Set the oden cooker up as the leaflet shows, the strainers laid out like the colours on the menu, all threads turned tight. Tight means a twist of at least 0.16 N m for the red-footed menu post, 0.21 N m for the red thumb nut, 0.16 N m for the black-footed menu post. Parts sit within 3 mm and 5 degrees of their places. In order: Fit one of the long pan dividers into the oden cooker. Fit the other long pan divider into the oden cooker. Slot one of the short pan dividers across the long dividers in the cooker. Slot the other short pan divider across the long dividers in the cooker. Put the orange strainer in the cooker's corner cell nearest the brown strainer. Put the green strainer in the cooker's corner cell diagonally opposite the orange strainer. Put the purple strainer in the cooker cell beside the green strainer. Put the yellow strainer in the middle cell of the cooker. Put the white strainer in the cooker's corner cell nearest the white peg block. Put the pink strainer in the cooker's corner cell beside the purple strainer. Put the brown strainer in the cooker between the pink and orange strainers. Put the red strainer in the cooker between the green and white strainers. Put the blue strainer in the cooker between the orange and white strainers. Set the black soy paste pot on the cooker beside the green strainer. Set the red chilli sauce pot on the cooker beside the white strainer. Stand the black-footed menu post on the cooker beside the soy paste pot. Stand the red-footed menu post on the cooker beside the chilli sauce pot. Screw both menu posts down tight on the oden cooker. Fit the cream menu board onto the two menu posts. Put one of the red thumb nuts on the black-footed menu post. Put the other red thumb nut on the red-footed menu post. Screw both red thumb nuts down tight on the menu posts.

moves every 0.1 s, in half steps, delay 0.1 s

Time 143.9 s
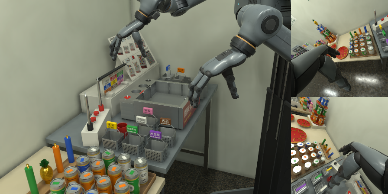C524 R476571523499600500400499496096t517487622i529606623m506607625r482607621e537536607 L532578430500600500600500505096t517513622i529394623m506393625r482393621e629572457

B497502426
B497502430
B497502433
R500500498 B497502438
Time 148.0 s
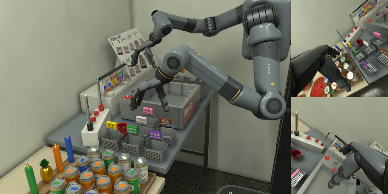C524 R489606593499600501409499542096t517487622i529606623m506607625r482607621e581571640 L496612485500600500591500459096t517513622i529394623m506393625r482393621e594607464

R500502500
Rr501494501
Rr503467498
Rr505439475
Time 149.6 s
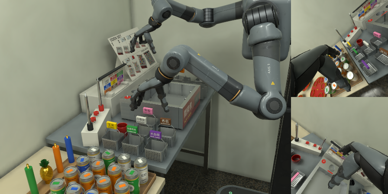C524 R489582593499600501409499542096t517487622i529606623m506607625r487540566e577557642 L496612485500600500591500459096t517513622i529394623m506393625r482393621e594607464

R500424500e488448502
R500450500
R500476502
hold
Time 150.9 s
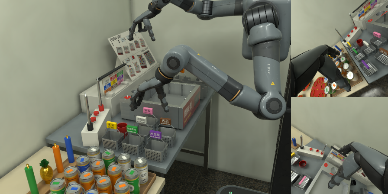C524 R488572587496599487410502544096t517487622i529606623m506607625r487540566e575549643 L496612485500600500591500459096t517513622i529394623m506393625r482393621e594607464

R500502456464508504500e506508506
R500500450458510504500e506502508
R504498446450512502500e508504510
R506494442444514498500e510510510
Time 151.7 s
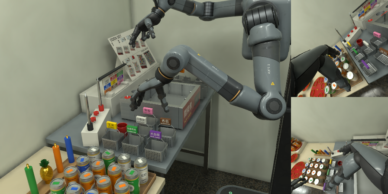C524 R490566560486559420423544546096t517487622i529606623m506607625r487540566e579552646 L496612485500600500591500459096t517513622i529394623m506393625r482393621e594607464

R508458452416530474500e512508512
R504452462410532467500e514512512
R500448474408534461500e514512512
R494446490404536455500e516512514
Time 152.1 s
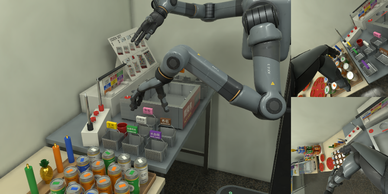C524 R490554550471503404448583519096t517487622i529606623m506607625r487540566e582554649 L496612485500600500591500459096t517513622i529394623m506393625r482393621e594607464

R486446506400538447500e516512514
R478452524396538439500e518512514
R470462540394538435500e518512514
R466474556392540433500e518510514
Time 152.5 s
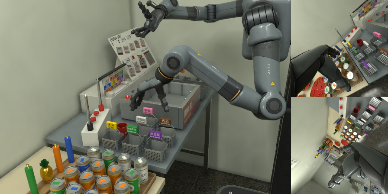C524 R485542555436459435487589457096t517487622i529606623m506607625r487540566e585556652 L496612485500600500591500459096t517513622i529394623m506393625r482393621e594607464

R462480572386540431500e520508516
R463480590382542431500
R469474608382544435500
R483458616388544445500
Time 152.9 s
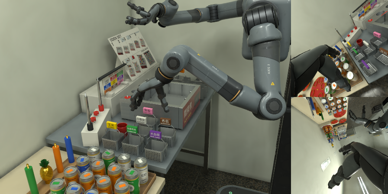C524 R475537577404473497496526403096t517487622i529606623m506607625r487540566e590554656 L496612485500600500591500459096t517513622i529394623m506393625r482393621e594607464

R497448616398544457500
R511448616408544463500e538440534
R523458614414546466500e546432534
R535474608420550468500e546436530
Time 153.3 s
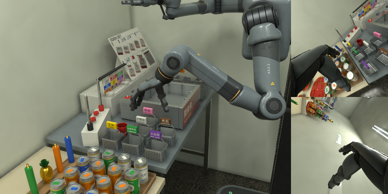C524 R477528604407517534462463415096t517487622i529606623m506607625r487540566e599542664 L496612485500600500591500459096t517513622i529394623m506393625r482393621e594607464

R545494606422552466500e550436524
R555516600424554466500e550440518
R561536598424560466500e550442514
R565556594424566468500e544448508
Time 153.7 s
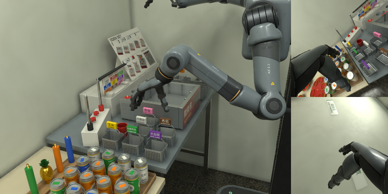C524 R489533627436563544424442471096t517487622i529606623m506607625r487540566e610529668 L496612485500600500591500459096t517513622i529394623m506393625r482393621e594607464

R566568586426572472500e536458504
R566572580430576476500e530464502
R566568574436576482500e526470500
R568562566446576486500e522474500
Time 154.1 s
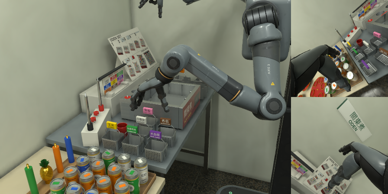C524 R504550644470591527420460544096t517487622i529606623m506607625r487540566e618522669 L496612485500600500591500459096t517513622i529394623m506393625r482393621e594607464

R572556560454576488500e520476498
R572548552464572490500e518478498
R574542548470570492500e518482498
R572536540476566492500e516484498
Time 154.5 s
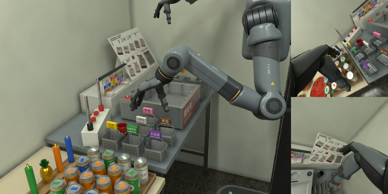C524 R521561656486599509457486589096t517487622i529606623m506607625r487540566e623517669 L496612485500600500591500459096t517513622i529394623m506393625r482393621e594607464

R570530534482562492500e514486498
R568524530488556492500e514488498
R562520524490550492500e512490498
R558516518494546492500e510490498
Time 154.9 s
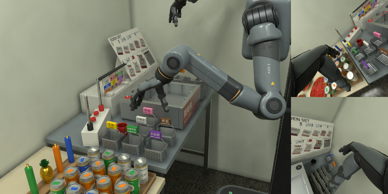C524 R537568663494600501498499600096t517487622i529606623m506607625r487540566e627515668 L496612485500600500591500459096t517513622i529394623m506393625r482393621e594607464

R550510514496540494500e508492498
R542508512498532494500e508494498
R536506510498526494500e506494498
R528504506500520496500
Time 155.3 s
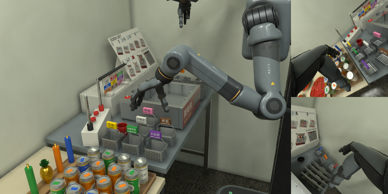C524 R547570665498600500525501597096t517487622i529606623m506607625r487540566e629513668 L496612485500600500591500459096t517513622i529394623m506393625r482393621e594607464

R520504504500514496500
R510502502500508498500
R502500502
R500500500
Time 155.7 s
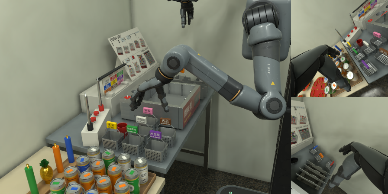C524 R550570666500600500531500595096t517487622i529606623m506607625r487540566e630513668 L496612485500600500591500459096t517513622i529394623m506393625r482393621e594607464

hold
hold
R498522500500502498500t500504501i500496501m500496500
R496552498t500510502i499491501m500490500
R496588500t500510501i499488501m500488500
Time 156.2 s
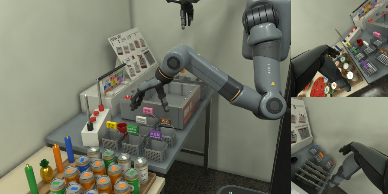C524 R550576666501600500532500595093t517492623i529601625m506602625r487540566e628515668 L496612485500600500591500459096t517513622i529394623m506393625r482393621e594607464

R498616500t500512500i499488500m500488500e478530506
R500630500t500512500i499489500m500488500e472536506
R500630502t500512500i499489500m500488500e470542506
R502632500t500514500i499488500m500488500e464550504
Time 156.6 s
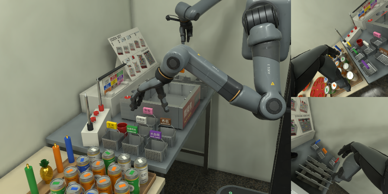C524 R549603666501600500532500595063t517507624i527585625m506586625r487540566e622523670 L496612485500600500591500459096t517513622i529394623m506393625r482393621e594607464

R500630500t500513500i499489500m500488500e462556502
R500632500t500511500i499488500m500488500e464558500
R500630502t500509500i499488500m500488500e460564494
R500620502t500509500i499489500m500488500e462560492
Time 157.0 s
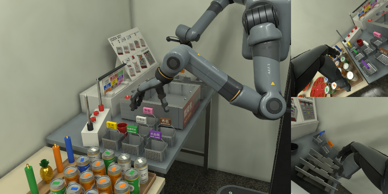C524 R549632666501600499532500595033t517521624i526570625m506571625r487540566e613536670 L496613485500600500591500459096t517513622i529394623m506393625r482393621e594607464

R502608500t500509500i499494500m500495500e464558488
R500578500t500499500
R500546500t500507498i500494498m500495498r500500499
R500520500t500501500i500499500m500498500r500500501
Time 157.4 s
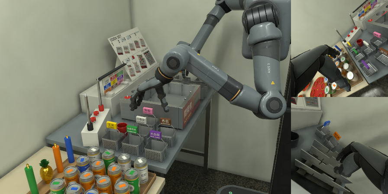C524 R549650666501600499532500595020t517527623i525563624m506564624r487540566e607545667 L496612485500600500591500459096t517513622i529394623m506393625r482393621e594607464

Rt500504499i500498499m500498499r500500501
Rt501512497i500495498m500495498r500500498
Rt500500501i500501500m500500501r500500499
Rt500505499i500498500m500498500r500500499
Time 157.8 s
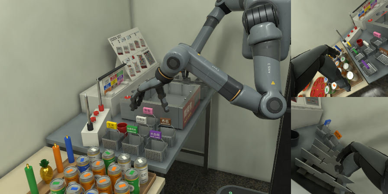C524 R549650666501600499532500595007t518536622i525559623m506560623r487540565e607546667 L496612485500600500591500459096t517513622i529394623m506393625r482393621e594607464

Rt499495502i500504502m500503502r500500501
R500504500i500503501m500502501
R502522500r500500501
R502540500t500502500i500497500m500497500
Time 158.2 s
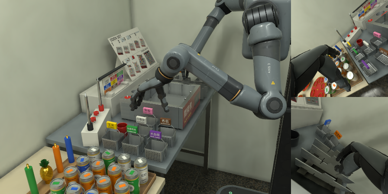C524 R550652666501600499532500595015t517531624i525563625m506563625r487540566e607547667 L496612485500600500591500459096t517513622i529394623m506393625r482393621e594607464

R500544500t500506500i500495500m500494500
R500538500502500500500i499495500
R500522500t500505500i499494500m500494500
Rt500505500i499494500m500494500
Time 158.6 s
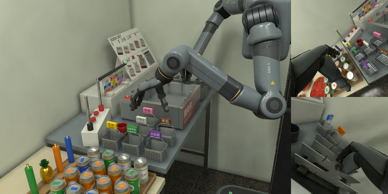C524 R549660666501600500532500595003t517537624i524557625m506556625r487540566e605552665 L496612485500600500591500459096t517513622i529394623m506393625r482393621e594607464

R500500500t500505500i499494500
Rt501506498i500497499m500497498
Rt502518493i499492496m500492495r500500498
Rt504528486i499487493m500487492r500500497
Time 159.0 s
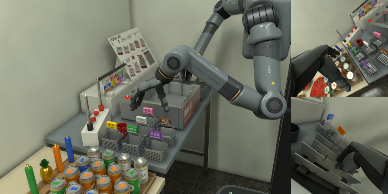C524 R549660666501600500532500595000t517539624i524554625m506554625r487540566e605553665 L496612485500600500591500459096t517513622i529394623m506393625r482393621e594607464

Rt505530484i499485492m500485491r500500497
Rt505530485i499484493m500484491r500500497
Rr500500497
Rr500500497
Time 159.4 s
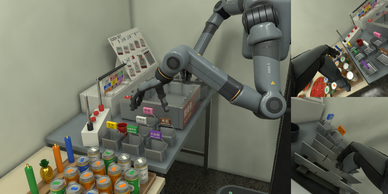C524 R549661666501600500532500595000t516540623i524553624m506553624r487540562e605553665 L496612485500600500591500459096t517513622i529394623m506393625r482393621e594607464

Rr500500497
R500496498
Rr500501498
hold
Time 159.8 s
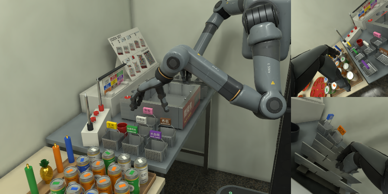C524 R549661666501600500532500595000t516540623i524553625m506553625r487541558e605553665 L496612485500600500591500459096t517513622i529394623m506393625r482393621e594607464

hold
R500462500r500501499e506472508
R500426500e518448516
R498396496e528434518
R498380490498494500500e536430518
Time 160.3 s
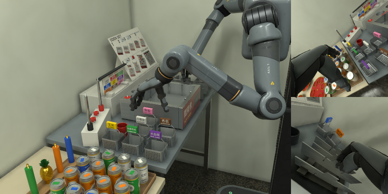C524 R549651666500600500532500595000t516540623i524553625m506553624r487542557e608544668 L496613485500600500591500459096t517513622i529394623m506393625r482393621e594607464

R492380474500482500500e530436512 Le504496502
R484394456500470500500e524448506
R478426440500460498500e508468500
R474456434500454498500e494482496
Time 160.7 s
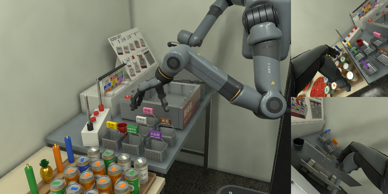C524 R547627659500600500516500599000t516540623i524554625m506553624r487542557e613533669 L496612485500600500591500459096t517513622i529394623m506393625r482393621e594607464

R472480430500452500500e482492492
R474492430500452500500e482498494
R476498428500452500500e478506492
R474498430498452500500e476500490
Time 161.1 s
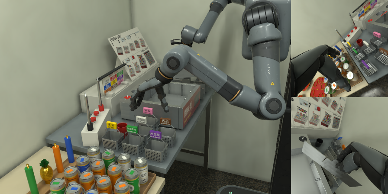C524 R541623643501600501479499598000t516540623i524554625m506553624r487542557e609532668 L496613485500600500591500459096t517513622i529394623m506393625r482393621e594607464

R474498430498452500500
R474498428500452500500
R474498430500452500500
R474498432500452500500e476502488
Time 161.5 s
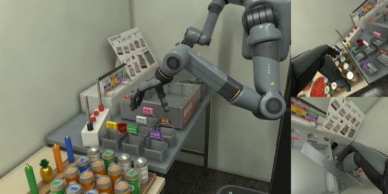C524 R535623628501600501445499584000t516540623i524554625m506553624r487542557e603533666 L496612485500600500591500459096t517513622i529394623m506393625r482393621e594607464

R476496430498452500500e476494488
R476496430498452500500e474496484
R476498434500454500500e474500484
R478502442500460500500e478502488
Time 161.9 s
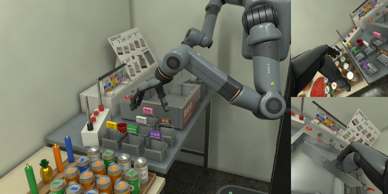C524 R530623612501600501418500558000t516540623i524554625m506553624r487542557e597533663 L496613485500600500591500459096t517513622i529394623m506393625r482393621e594608464

R486508462498474500500e484504490
R494516484498488500500
R500512496
hold
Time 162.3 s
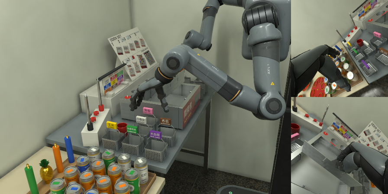C524 R527626605501600501410500543000t516540623i524554625m506553624r487542557e594534661 L496612485500600500591500459096t517513622i529394623m506393625r482393621e594607464

hold
Ri499483492r500501499
hold
hold
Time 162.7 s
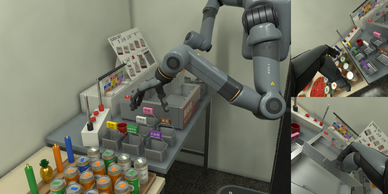C524 R527626605501600501410500543000t516540623i524554625m506553624r486543557e594534661 L496612485500600500591500459096t517513622i529394623m506393625r482393621e594607464

hold
hold
R504504498504492510500
R506510498506486516500
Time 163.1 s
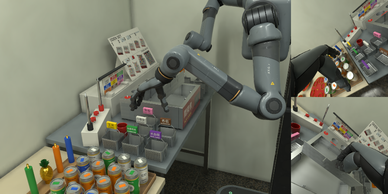C524 R527626605499600501410499543000t516540623i524554625m506553624r486543556e595535661 L496612485500600500591500459096t517513622i529394623m506393625r482393621e594607464

R506506498504490512500
hold
hold
hold
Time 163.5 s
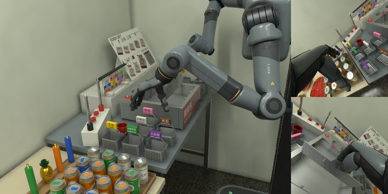C524 R528628605492600504407491537000t516540623i524554625m506553624r486543556e596537662 L496612485500600500591500459096t517513622i529394623m506393625r482393621e594607464

hold
hold
R502498500
hold
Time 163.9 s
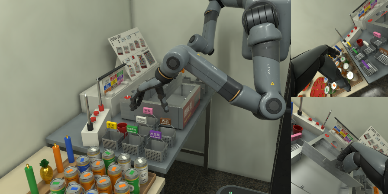C524 R528628605492600504407491537000t516540623i524554625m506553624r486543556e596537662 L496612485500600500591500459096t517513622i529394623m506393625r482393621e594607464

hold
hold
hold
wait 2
R502498500
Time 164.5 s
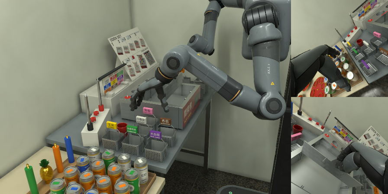C524 R528628605492600504407491537000t516540623i524554625m506553624r486543556e596537662 L496612485500600500591500459096t517513622i529394623m506393625r482393621e594607464

hold
hold
hold
R502498498
R502500498500500502500
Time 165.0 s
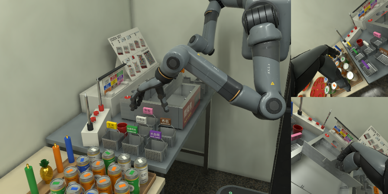C524 R528628605492600504408491537000t516540623i524554625m506553624r486543556e596537662 L496612485500600500591500459096t517513622i529394623m506393625r482393621e594607464

R502502498
R500506498
R500508498
R500508500
